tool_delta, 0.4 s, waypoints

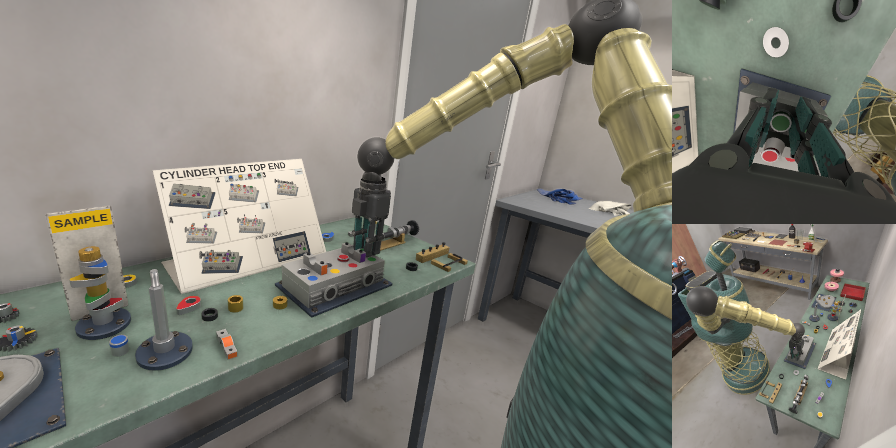R 99 371 843, -1 100 0, 61 1 -79, 26. Base. Camera 456, 2 35 94, 100 -5 0

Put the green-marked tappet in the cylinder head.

R500500500500500499518 B500500500
